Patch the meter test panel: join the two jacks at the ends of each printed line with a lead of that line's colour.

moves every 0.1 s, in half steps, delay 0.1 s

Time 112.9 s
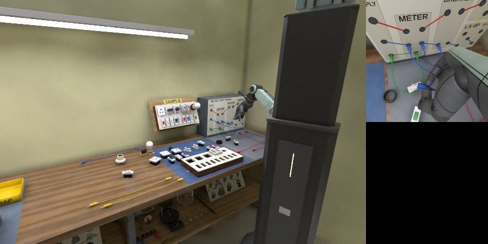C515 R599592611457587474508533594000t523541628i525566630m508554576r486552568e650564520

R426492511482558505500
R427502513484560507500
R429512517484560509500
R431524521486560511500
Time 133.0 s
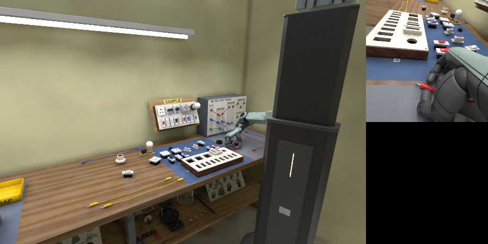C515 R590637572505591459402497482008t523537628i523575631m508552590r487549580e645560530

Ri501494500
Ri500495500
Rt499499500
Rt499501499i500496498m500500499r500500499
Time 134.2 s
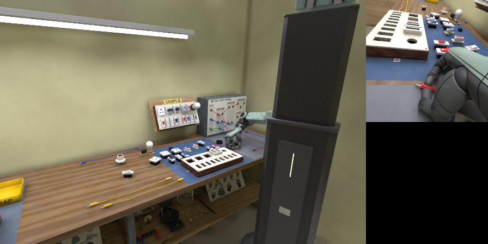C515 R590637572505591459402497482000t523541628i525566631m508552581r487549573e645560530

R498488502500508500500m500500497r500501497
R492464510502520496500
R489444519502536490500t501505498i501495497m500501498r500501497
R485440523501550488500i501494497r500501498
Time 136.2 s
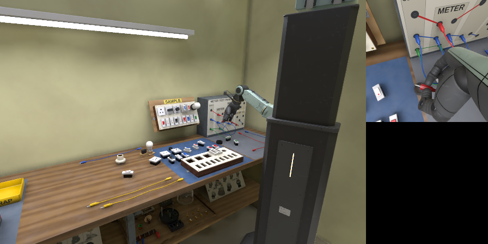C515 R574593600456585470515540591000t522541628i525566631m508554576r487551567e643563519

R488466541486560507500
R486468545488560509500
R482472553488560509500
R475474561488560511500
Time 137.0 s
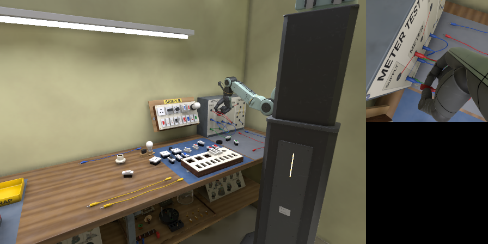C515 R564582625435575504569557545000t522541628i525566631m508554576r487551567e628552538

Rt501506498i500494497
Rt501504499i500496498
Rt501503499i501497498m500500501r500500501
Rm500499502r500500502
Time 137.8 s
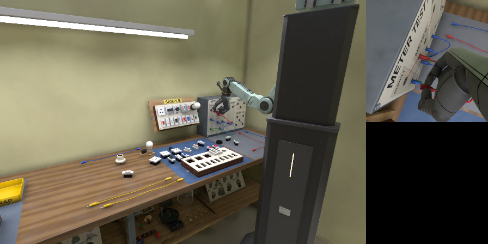C515 R564582626434575505569557544000t523541628i525567631m508553578r487551569e627551539

R487500517
R491500512
R494498508
R496500506
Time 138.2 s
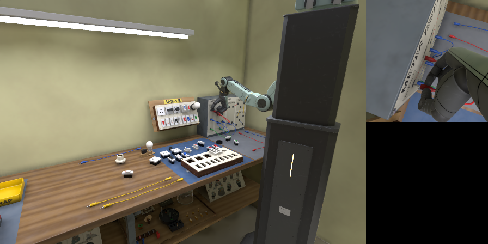C515 R561582630434575505570558543001t523541628i525567631m508554578r487550570e625548542

R496498506
hold
hold
Ri500495498
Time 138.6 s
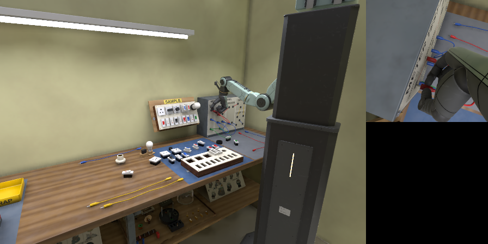C515 R560582631435575505570558542001t522541628i525567631m508554578r487550570e624548543

Rt501504498i500494497m500500499r500501499
Rt501507497i501492496
R500500502506504504500t502512495i503488493
R500498502510506506500t502511495m500500499r500500499
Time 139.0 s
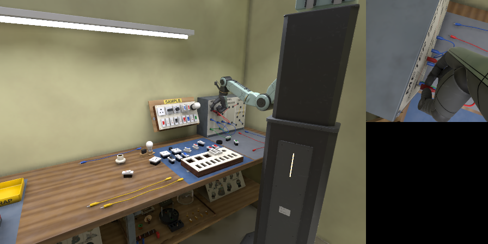C515 R560582631434575505570558543000t522541628i525566631m508554578r487551569e624548543

R498498502506504504500t503514494i502487492
R494496504504502504500t503516492i500484490m500500499r500500499
R492496506502500502500t504518490i501482488m500500499
R492496508t505521488i503480486
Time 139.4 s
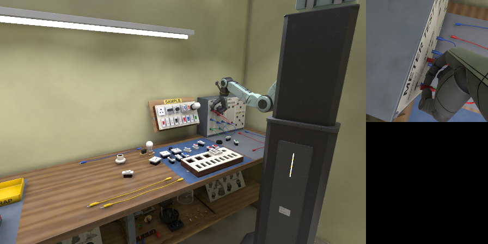C515 R560582631432573511569558543000t522541628i526566631m508554577r487551568e626550541

R493496512t505523487i505479485
R491496516t505524486i505478484
R489496517
R487496517
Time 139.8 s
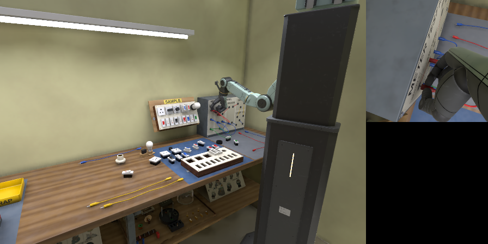C515 R559582633433573511569558543000t521542628i525566631m508554576r487551568e624548542

R487496517
R487496517t505523486
R487496519
R491496516
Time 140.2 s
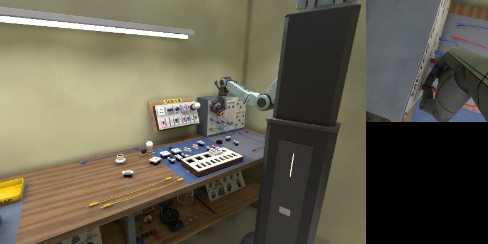C515 R559582633433573511569558543000t520542628i525566631m508554576r487551568e624548543

hold
hold
R498496506t503512494i503487492
R500500500t500499500i500499500
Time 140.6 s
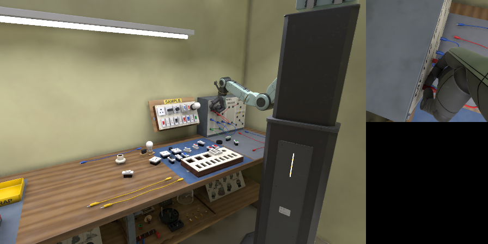C515 R558582634433573511569558543000t519543628i525566631m508554576r487551568e624547543

R500498500i499500500
R500498500t499499500i498501500
R500500496t500499500i499501499
R506498494t500501500i500499499
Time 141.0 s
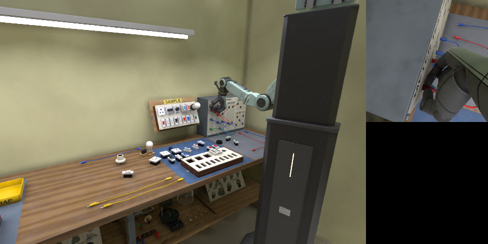C515 R558582634432573511569558543000t519541628i525568632m508554576r487551568e624548543

R521488485t500497500i499503499
R541478476500496500500t501494500i499509499m500499504r500499503
R570476463502486496500t502494500i499509499m500499508r500499506
R594480456504472494500t502497501i499505500m500498509r500499506
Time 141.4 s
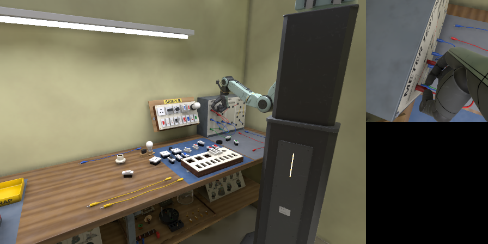C515 R563579631432573511569558544005t520538628i524572631m508553577r487551569e627550540

R600498458504456492500t501500501i500501500m500500507r500499506
R599516464505444488500t501498501i500502500m500500505r500499505
R591528468509440488500i500503500r500499504
R585534472512438489500m500500502r500499503
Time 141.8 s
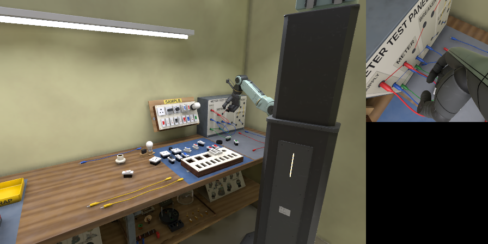C515 R584578621437577494556551566010t522535629i523577631m508552587r487549577e640558532

R579536475512440489500
R575536475512442491500
R575536475514442493500
R573536475514442493500
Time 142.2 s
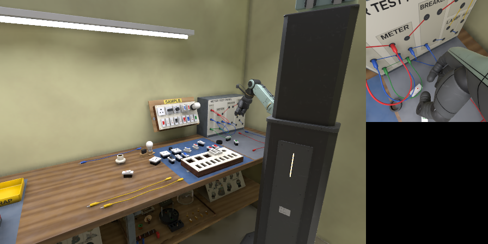C515 R602586614450583475523541588013t522534629i523580631m508552589r487548580e650562525

R573536475514442495500
R571536475516444497500
R571536475516446499500
R571536475514446499500
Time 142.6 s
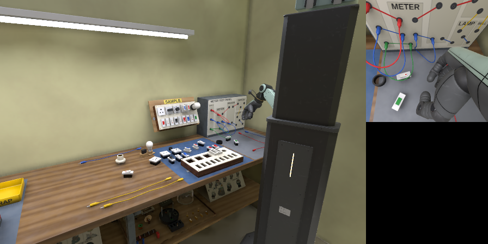C515 R618594608466588466484530594013t522534629i523580631m508552589r487548580e656565518

R571536473514444501500
R571536473514444503500
R573536475514444503500
R575536473512444505500
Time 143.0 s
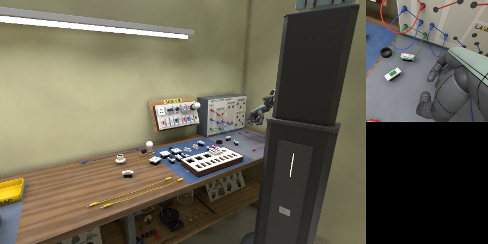C515 R635602602480592465446519582013t522534629i523580631m508552589r487548580e661565516

R575538473512444507500
R575542471512444507500
R575546469510442510500
R571552467508444510500
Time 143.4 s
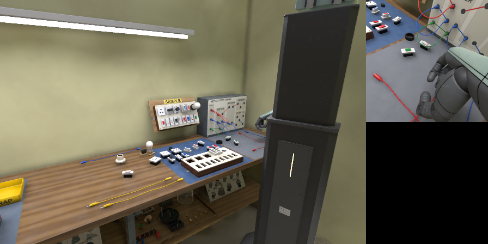C515 R652611595489594468416508554013t522534629i523580631m508552589r487548580e666565518

R557556469506456508500
R539554474504470504500
R517530485502484500500
R504508496
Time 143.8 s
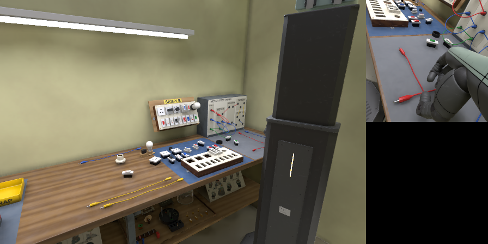C515 R664623589492595471403499523013t522534629i523580631m508552589r487548580e670563523

hold
R500500500
R500502496498496500500
R501514480488482503500
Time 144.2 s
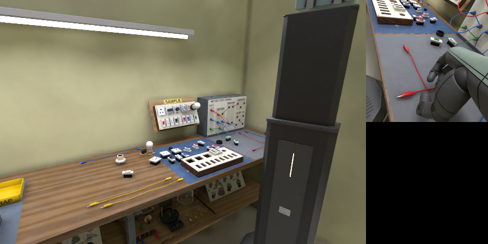C515 R665624588493595471402500521013t522534629i523580631m508552589r487548580e670563523

R501528466482470501500
R501542468484474501500
R499550474490482500500
R499544484
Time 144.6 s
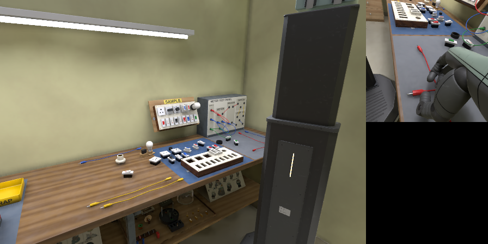C515 R665630582498592460400500505013t522534629i523580631m508552589r487548580e671561528

R500532492498498500500t500502500i500498500
R500514498t500505500i500495500
R500504500
Ri500495500
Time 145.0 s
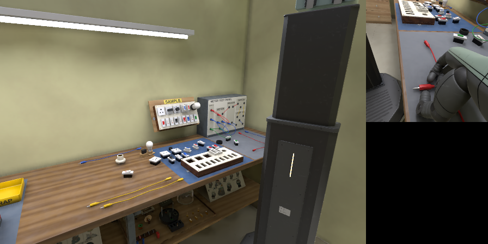C515 R665637579499591458400500501011t523535629i523578631m508552589r487548580e671560531

Ri501495500
Ri501495500
R500504500500500500500t499502500i501495500
Rt499503500i500495500
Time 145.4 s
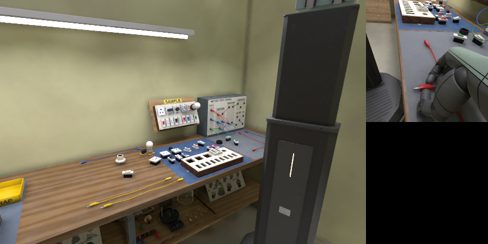C515 R665637579500591458400500501005t523538629i524571631m508552589r487548580e671560530

Rt499498500i500499500
Rt499502499i500496498m500500499r500500499
Rt500506498i501494497m500500496r500500496
Rt500508497i501493496
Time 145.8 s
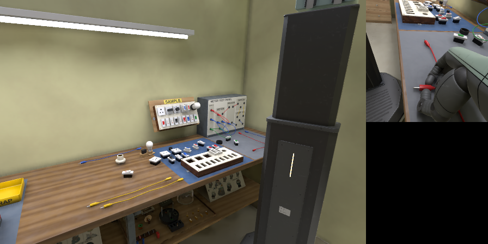C515 R665637579500591458400500500003t523538628i524568630m508552589r487548580e671560530

Rm500500496r500500496
R498502498i501494498m500500496r500500497
Rm500500496r500500497
Rt500507498i501494498m500500496r500501497
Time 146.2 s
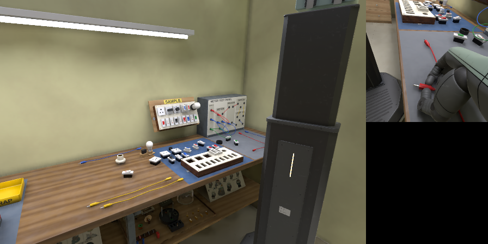C515 R665637579500591458400500500000t523540628i525566629m508552583r487548574e671560530

Ri501494497m500500496r500501497
R498496500500502500500
R496470502500512498500t500508497m500501497r500501497
R492440506500524498500t500506498i501494498r500501497
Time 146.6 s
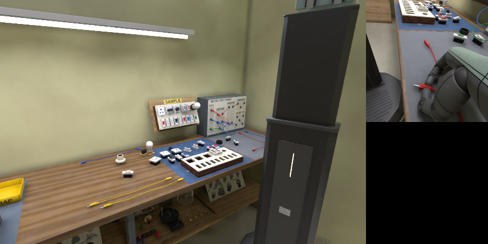C515 R665636579499591458400500502000t523540628i525566630m508552578r487549571e671561528

R486424509500536496500i501495498m500501498
R480418511498546496500t500506497m500501499r500502498
R475416515498556496500t500507497i501494497
R469414519498562494500
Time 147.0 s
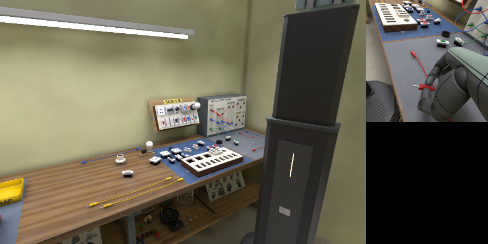C515 R662621581492591459404503526000t523540629i525566630m508554576r487551568e669564521

R463416524496564494500t500509496i501493496
R459422528496566496500
R453430530496566496500
R447436534496566496500
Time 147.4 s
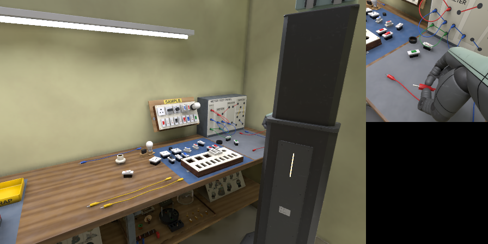C515 R654604587478591465427508567000t523541629i525566630m508554576r487552567e665566510

R444444541496564498500
R442454543496562498500
R440464543494560498500
R440472547496558500500
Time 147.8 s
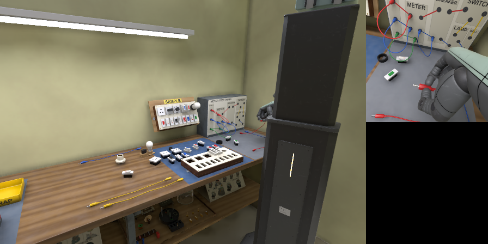C515 R641591596466591475467513593000t523541629i525566630m508554576r487552567e661567504

R438478549496556500500
R436486549496558500500
R434490551496558500500
R434496551496558500500
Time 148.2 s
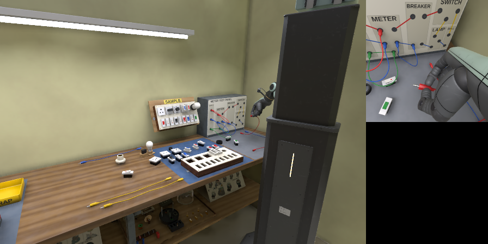C515 R627586607458590488510518598000t523541629i525566630m508554576r487552567e658567506

R432502553496556502500
R430508555494558502500
R427512561494560502500
R423516565496556502500
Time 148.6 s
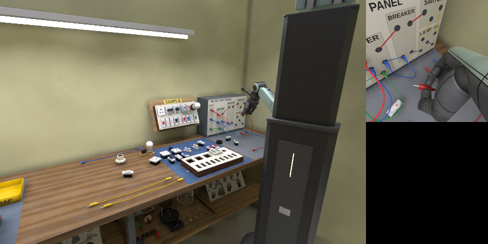C515 R613587620455589503550522584000t523541629i525566630m508554576r487552567e652565516

R427520567498548502500
R431522567498542504500
R443522559498530504500
R458518548500516502500
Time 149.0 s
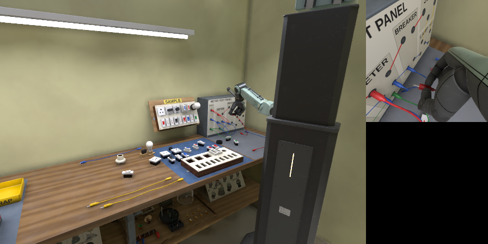C515 R596591636457589517577525559000t523541629i525566630m508554576r487552567e639558532

R479510529500508500500
R494504508
Rt500507497i501493497
Rt500505498i501495498
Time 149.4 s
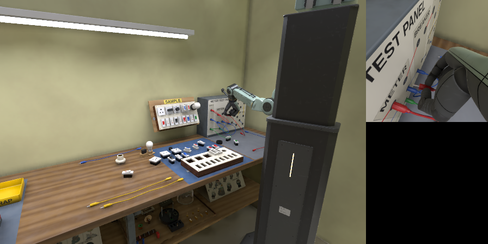C515 R590594643459589520581526552000t523541629i525566630m508554576r487552567e633553538

Rt500504499i501496499m500500501r500499501
Rt500504498r500499502
R498500502500502500500m500499502
R494498508500508500500
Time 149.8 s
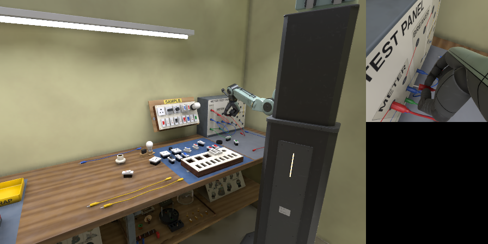C515 R591594643459589520581526552001t523540629i525566631m508554577r487551568e633553538

R491496512500512500500
R491496514500510500500
R491498512
R492498510500502500500
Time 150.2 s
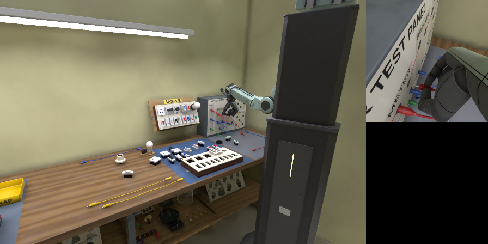C515 R589594645460589523585526546000t523540629i525566631m508553578r487551569e631551541

R496500508
R496500506
R496498506
Ri500496497m500500501r500499501
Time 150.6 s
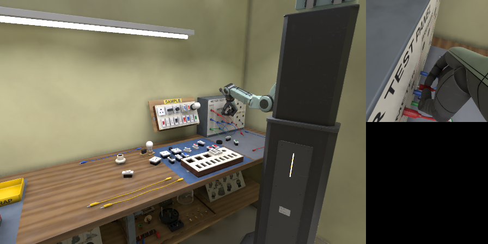C515 R588594647460589523585526546000t522540629i525566631m508553578r487551569e629550543

Rt502505498i500495497m500501500
Rt502506498i501494497m500501499r500500499
Rt502507498
Rt503508497i502493496m500500498r500501498
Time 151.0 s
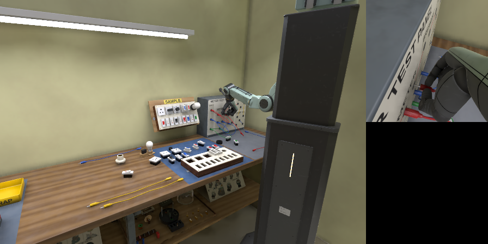C515 R588593647460589523585526546000t521541629i525566631m508554578r487550569e629549543

R502500498
R506500494i501492495
R509500488t501507497i500493496
R509500488t500504498i500495497
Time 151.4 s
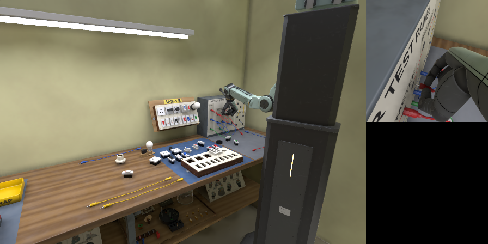C515 R588593647460589523585526546000t523541629i525566631m508554576r487551567e630551542

R506500492t501503499i501496498m500500501r500500501
hold
Rm500500502r500499502
hold
